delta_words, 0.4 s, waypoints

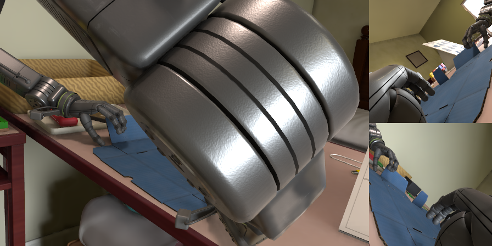R 66 291 612, -8 74 66, -10 -67 74, 48, tips 11 8 104, 18 69 106, 3 69 105, -10 69 102, -23 71 92. L -147 292 870, 63 74 -21, -70 67 24, 47, tips 11 -9 105, 18 -69 105, 3 -69 105, -10 -69 102, -23 -71 92. Base. Camera 1124, 3 27 96, 100 -10 0

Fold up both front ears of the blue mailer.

R left 3 up 22 away 4 tipaway 0 close 14t503503501i500500500m500500500r500500500 L right 3 up 22 near 3 tipaway 0 close 1t503499499m500501501r500500500 B500500500
